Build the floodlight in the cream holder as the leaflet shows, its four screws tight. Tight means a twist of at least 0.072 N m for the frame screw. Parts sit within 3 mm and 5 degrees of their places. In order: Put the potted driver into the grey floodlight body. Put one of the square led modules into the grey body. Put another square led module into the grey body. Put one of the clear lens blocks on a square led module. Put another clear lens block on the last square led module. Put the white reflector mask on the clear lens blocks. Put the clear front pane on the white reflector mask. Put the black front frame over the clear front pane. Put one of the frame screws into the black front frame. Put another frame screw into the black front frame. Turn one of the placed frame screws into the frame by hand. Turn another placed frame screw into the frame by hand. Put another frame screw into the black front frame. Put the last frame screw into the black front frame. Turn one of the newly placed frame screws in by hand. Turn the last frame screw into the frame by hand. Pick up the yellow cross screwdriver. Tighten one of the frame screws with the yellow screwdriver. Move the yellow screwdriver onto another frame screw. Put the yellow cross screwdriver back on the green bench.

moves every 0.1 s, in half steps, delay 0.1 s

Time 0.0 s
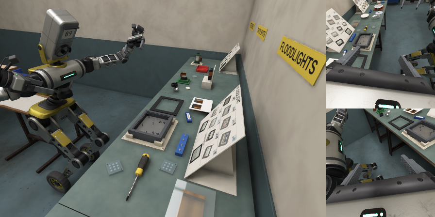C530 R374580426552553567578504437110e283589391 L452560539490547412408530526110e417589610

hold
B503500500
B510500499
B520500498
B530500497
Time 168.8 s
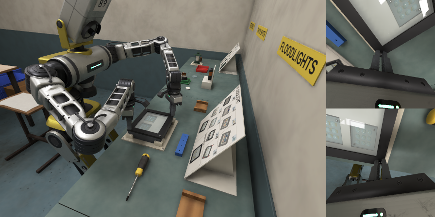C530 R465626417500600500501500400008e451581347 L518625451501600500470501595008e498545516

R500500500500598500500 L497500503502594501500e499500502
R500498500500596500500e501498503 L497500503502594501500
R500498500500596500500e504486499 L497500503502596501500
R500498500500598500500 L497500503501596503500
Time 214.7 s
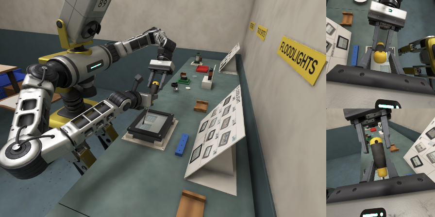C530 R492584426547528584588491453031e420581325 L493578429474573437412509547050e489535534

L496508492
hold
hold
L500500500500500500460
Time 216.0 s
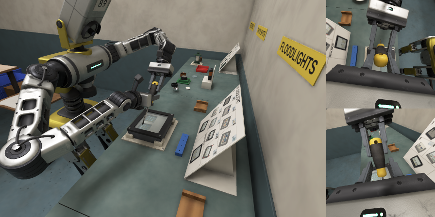C530 R492584425547528584588491453046e420581325 L493580428474574438412509547032e490535532

R497498497
R493496489
R488494479
R483490469
R483490469
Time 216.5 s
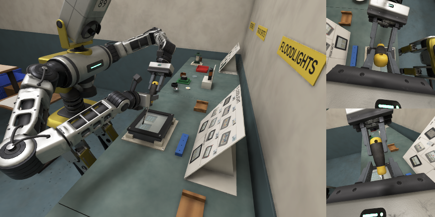C530 R490583422547528584588491453046e415579323 L493579428474574437412509547032e490535532

R486494477
R488496473
R483496455 L501500503504498499500
R478498432 L503500505511496497500
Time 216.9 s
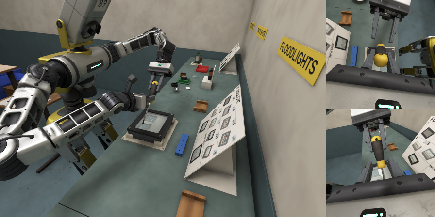C530 R488582416547528584588491453046e410577321 L493579428474574437412509547032e490535532

R475500414 L503498509518496495500
R474500412 L505498512525494495500
R476500419500500500500 L508498515530492493500e492454472
R481500435 L508498515530490491500e490450467
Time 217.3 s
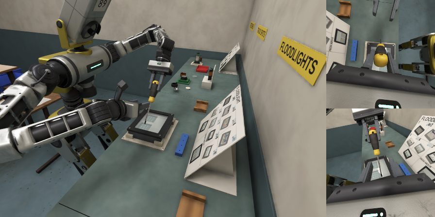C530 R482581399547528583588491453046e393571319 L494579430478582447410505544032e489530529

R489500456 L508496515532490491500
R495500475 L507496517532490491500
L507496517530490491500
L507496517530490491500
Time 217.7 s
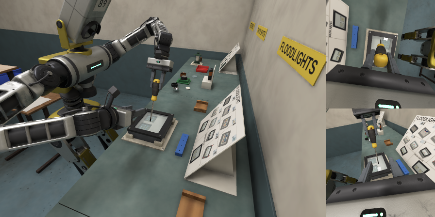C530 R479581388547528583588491453046e385565318 L495579433487594467408501538032e487520521

L508494515530490491500
L506494514528490490500
L506494514524492491500
L505496512520494492500
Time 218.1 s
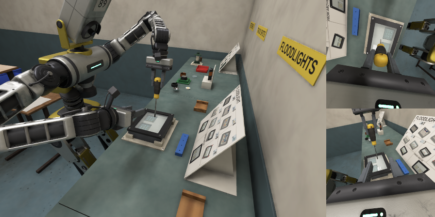C530 R479582388547528583588491453046e385565318 L497578437496599489405499531032e485513513

L504498508514496496500
L501500503507498498500
hold
hold
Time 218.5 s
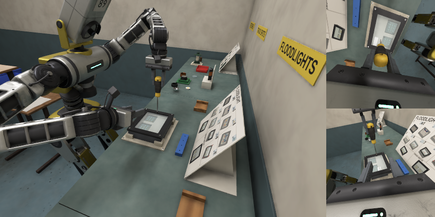C530 R479582388547528583588491453046e385565318 L498577439500600500404500527032e484510508

L500498500
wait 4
L505500504500496500500
L512502508500490500500e497496503
L524504516500482500500e498496508
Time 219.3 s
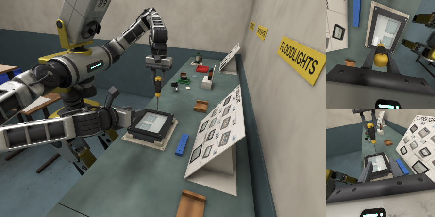C530 R479581388547528583588491453046e385565318 L498577439500600500404500526032e484510509

L535504522500474500500
L544506527500468500500
L547506532500464500500
L548506532501464498500
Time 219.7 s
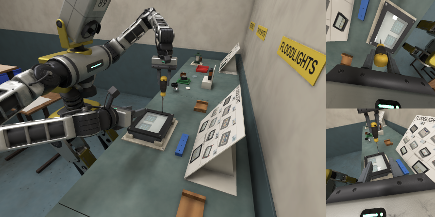C530 R479581388547528583588491453046e385565318 L505578443500600500400500508032e484510511

L545506529501466498500
L538508525500472500500
L529510520500478500500
L518508510500486500500
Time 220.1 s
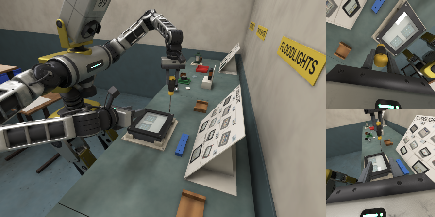C530 R479582388547528583588491453046e385565318 L515580450500600500402500482032e484512514

L507506504
L502504501
hold
hold
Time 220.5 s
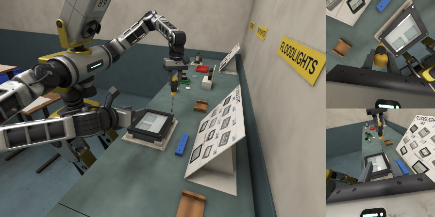C530 R479581388547528583588491453046e385565318 L517581452500600500403500476032e485513515

L500498500500498500500
hold
hold
hold
L500504500
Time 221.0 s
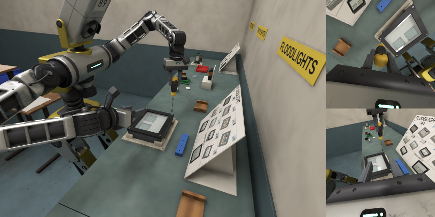C530 R479581388547528583588491453046e385565318 L517581452500600500403500475032e485513515

L501508498
L503512499
L503514499
L500514500
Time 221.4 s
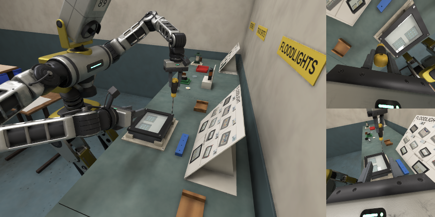C530 R479581388547528583588491453046e385565318 L518583451500600500403500475032e485514514

L500514500
L500510500
L500508500500504500500
L500508500500516500500
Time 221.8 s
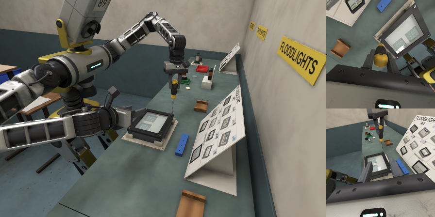C530 R479581388547528583588491453046e385565318 L518585451500600500403500476032e486515514

L500508500500530500500
L500508500500538500500
L501508503500538500500
L501508503500538500500
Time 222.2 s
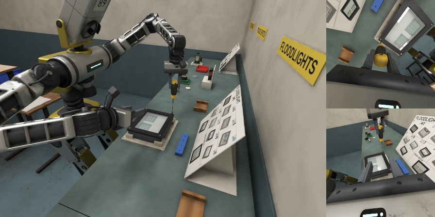C530 R479581388547528583588491453046e385565318 L518585451500600500400500498032e487516515

L502508501500538500500
L500508500500538500500
L500506500500538500500
L499506502500540500500
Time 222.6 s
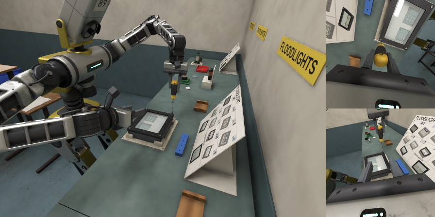C530 R479582388547528583588491453046e385565318 L518585451500600500403500526032e488518516

L502506501500540500500
L502506501502538501500
L500506500502538501500
L499506502500540500500e501504503
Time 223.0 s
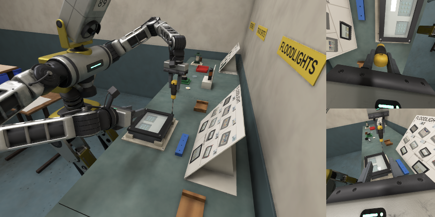C530 R479581388547528583588491453046e385565318 L518585451500600500417500555032e489521517

L499506502500538500500
L499506502500524500500
hold
hold
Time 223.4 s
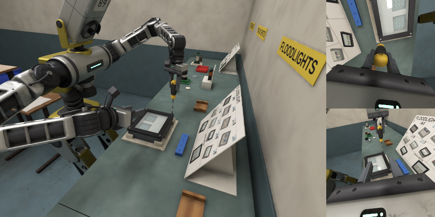C530 R479581388547528583588491453046e385565318 L518585451500600499427500569032e489521517

L500504500502496501500
L500502500502492501500
L500498500500494500500
L499492502
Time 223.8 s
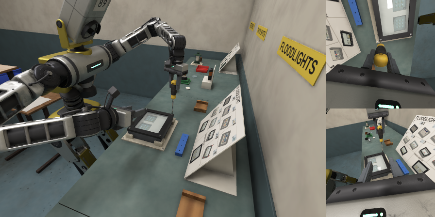C530 R479582388547528583588491453046e385565318 L518585451500600500425500566032e489521517

L499486502
L500484500
L496488501500498500500
L486490504500494500500
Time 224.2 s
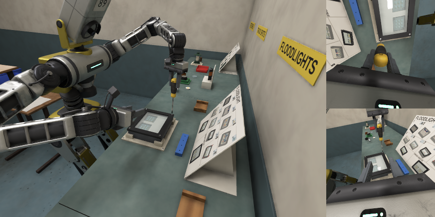C530 R479581388547528583588491453046e385565318 L517583451500600500424500565032e489520517

L467490512500484500500
L448492519502476501500
L431496524502470501500e473478533
L420498527500466500500e467476538
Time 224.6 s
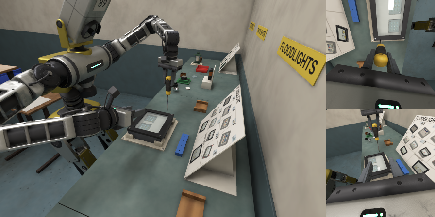C530 R479581388547528583588491453046e385565318 L509581454500600500416500554032e486518521

L417500528500464500500e466480540
L417500528500464500500e467484536
L422500527499466502500e469486532
L431500524501468503500
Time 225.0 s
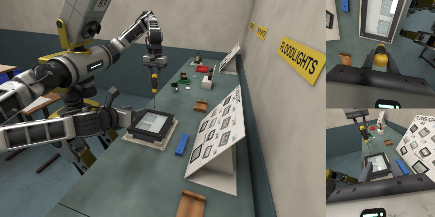C530 R479581388547528584588491453046e385565318 L488581461501600500404501527032e477513531

L450500518502476501500
L472500510500488500500
L486500504499494502500
hold
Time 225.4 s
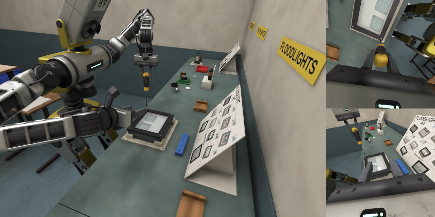C530 R479581388547528583588491453046e385565318 L481581464500600500401500515032e474512534

hold
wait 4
L502504501
L502508501
L500512500
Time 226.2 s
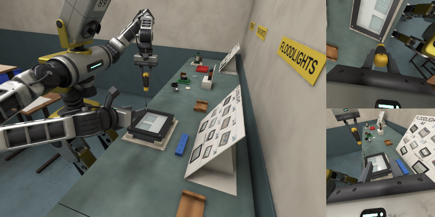C530 R479581388547528583588491453046e385565318 L481582464500600500401500514032e474512534

L501514498
L501514498
L500512500
L500508500
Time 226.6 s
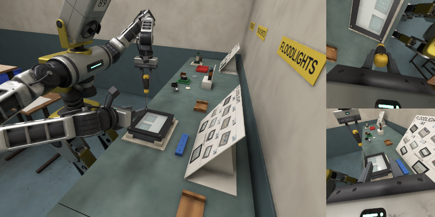C530 R479581388547528583588491453046e385565318 L481585464500600500401500514032e475512533

L500506500500502500500
L502506501500516500500
L502506501500532500500
L502506501500538500500e504508501
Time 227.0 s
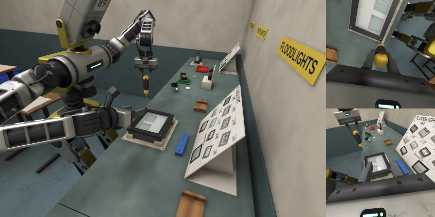C530 R479581388547528583588491453046e385565318 L481585463500600500402500520032e476513533

L500506500500538500500
L499506502501538498500
L501506503500538500500
L502506501500538500500
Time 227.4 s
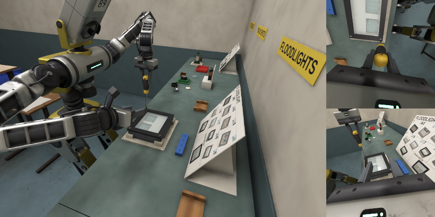C530 R479582388547528583588491453046e385565318 L481585463500600500411500546032e477515534

L502506501500538500500
L502506501501538498500e506506502
L501506503500538500500
L502506501500538500500
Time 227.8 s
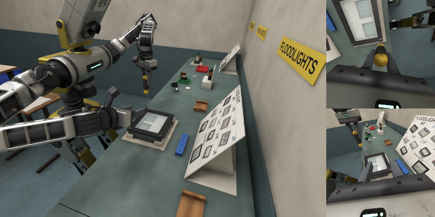C530 R479581388547528583588491453046e385565318 L481585463500600500431500572032e479518535

L502506501501538498500
L500504500501538498500e502504501
L502504501501536498500
R500500500 L502504501500524500500
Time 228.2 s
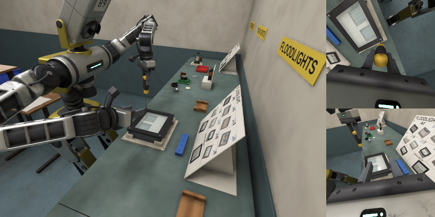C530 R479582388547528583588491453046e385565318 L481585463500600500451500587032e479519535

hold
hold
L500504500501516498500
L500504500501530498500
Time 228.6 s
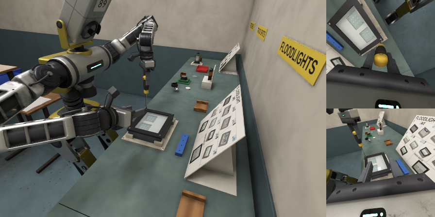C530 R479581388547528583588491453046e385565318 L481585464499600500460500592032e480520535

L501504503501534498500
L501504503500536500500
L502504501500536500500e504504501
L502504501501536498500
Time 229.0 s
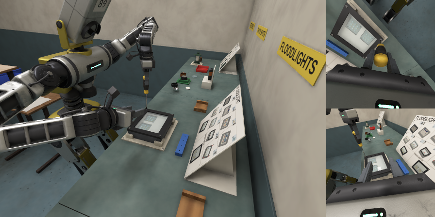C530 R479582388547528583588491453046e385565318 L481585464500600500482500598032e481522535

L502504501501536498500
L502504501501536498500
L502504501501536498500
L502504501501538498500
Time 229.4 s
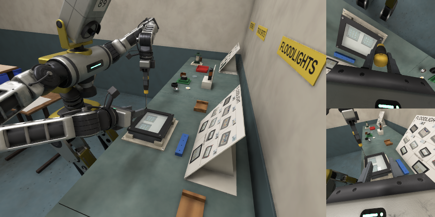C530 R479582388547528583588491453046e385565318 L481585464499600500508500600032e482523535

L502504501501538498500e502504501
L502504501500536500500
L502504501501524498500
hold
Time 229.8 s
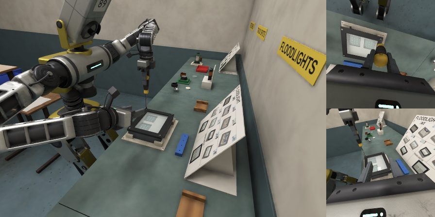C530 R479582388547528583588491453046e385565318 L481585464499600500532500595032e482524535

hold
L502504501501498498500
L502502501501492498500
L502496501
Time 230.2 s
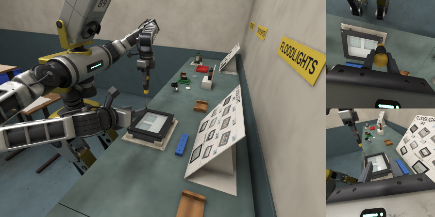C530 R479582388547528583588491453046e385565318 L481585464499600500534500594032e482524535

L502490501
L502486501
L500486500
L497488495500496500500
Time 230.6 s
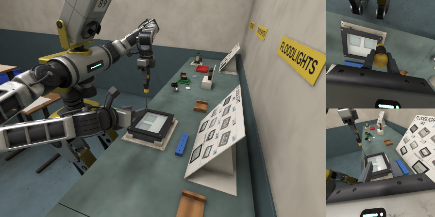C530 R479582388547528583588491453046e385565318 L481583464500600500532500595032e482523536

L494490486500492500500
L490492467500486500500e505474466
L483492448500480500500e509466446
L476496431500472500500e511462426
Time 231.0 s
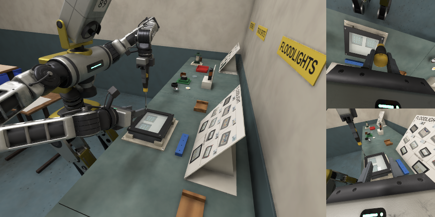C530 R479581388547528583588491453046e385565318 L479581458500600500524500597032e483518528

L471500419499466502500e511464413
L471500415498462499500e504466409
L471500415498462499500e498470409
L471500415498464499500e491474409
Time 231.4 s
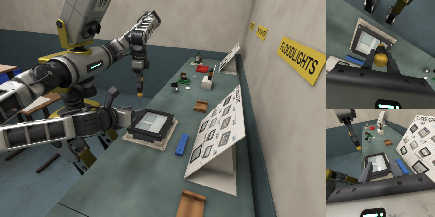C530 R479582388547528583588491453046e385565318 L474581443500600501501499600032e484512513

L472500417500464500500e487478410
L475500422500466500500e484484419
L476500431498472499500e482488431
L482500452498480499500e486492453
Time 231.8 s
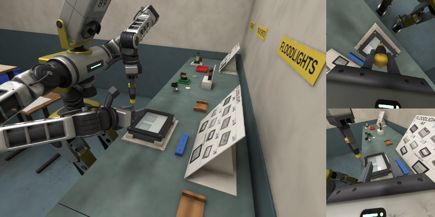C530 R479582388547528583588491453046e385565318 L468581425500600501474499597032e482507493

L490500472498486499500e490496472
L496500486e495500488
Le499500497
hold
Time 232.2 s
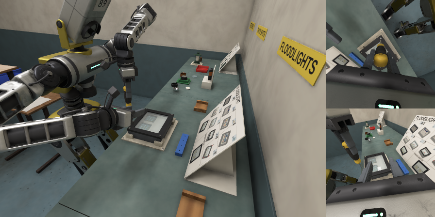C530 R479582388547528583588491453046e385565318 L465581417500600500463500593032e479506485

hold
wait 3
L499504502
L499508502
L498512499
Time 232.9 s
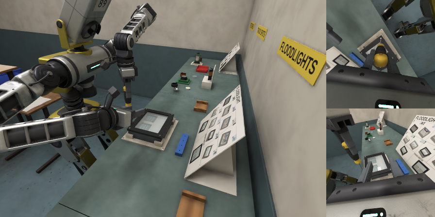C530 R479582388547528583588491453046e385565318 L465582417500600500463500593032e479506485

L498514499
L497514501
L497512501
L500508500
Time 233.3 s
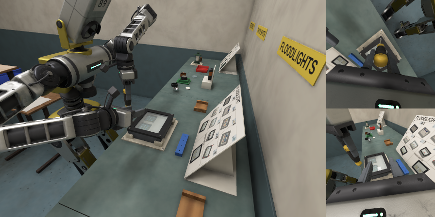C530 R479582388547528583588491453046e385565318 L465585417500600500463500593032e480507484

L502506501502502501500
L502506501502516501500
L499506502502530501500
L499506502500536500500
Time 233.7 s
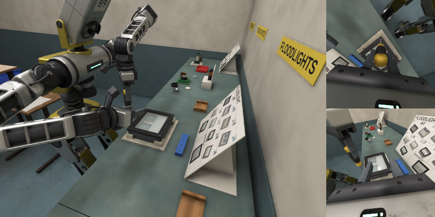C530 R479582388547528583588491453046e385565318 L465585417500600500471500596032e481509484

L499506502500538500500e511512499
L502506501502540501500
L502506501502540501500
L501506503502538501500
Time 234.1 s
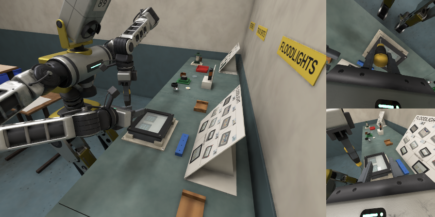C530 R479581388547528583588491453046e385565318 L465585417500600500496500600032e483510484

L499506502500538500500
L499506502500538500500e507510498
L500506500502538501500
L500506500502538501500
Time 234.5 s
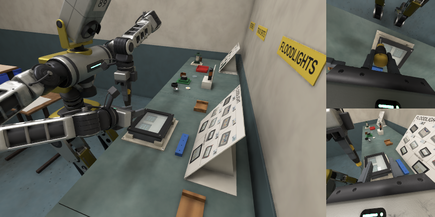C530 R479582388547528583588491453046e385565318 L465585417500600499524500597032e485513484

L501506503500538500500
L501506503500540500500
L502506501502536501500
L500506500502522501500
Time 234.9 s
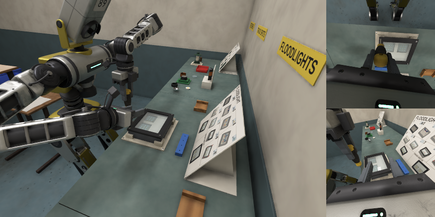C530 R479582388547528583588491453046e385565318 L465585417500600500554500584032e488517484

hold
hold
hold
L501506503500516500500
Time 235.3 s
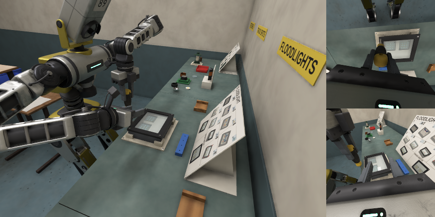C530 R479582388547528583588491453046e385565318 L465585417500600500559500581032e488517484

L501506503500530500500e503506499
L502506501502534501500
L500504500502534501500
L500504500500534500500
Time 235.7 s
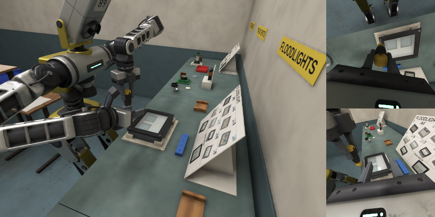C530 R479582388547528583588491453046e385565318 L465585417500600500572500569032e489518484

L499504502500534500500
L499504502500536500500
L500504500500536500500
L502504501502536501500
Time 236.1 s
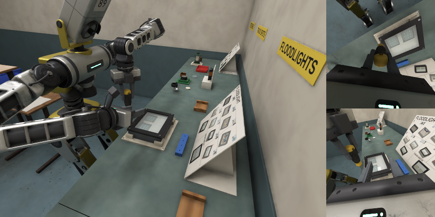C530 R479582388547528583588491453046e385565318 L465585417500600500588500548032e490521484

L502504501502536501500e503508497
L499504502500536500500
L499504502500534500500
L500504500500522500500
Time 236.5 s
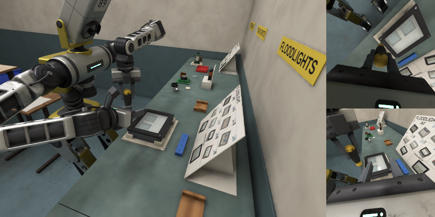C530 R479582388547528583588491453046e385565318 L465585417500600500597500525032e491523484

hold
hold
L500502500500498500500
L500500500500492500500
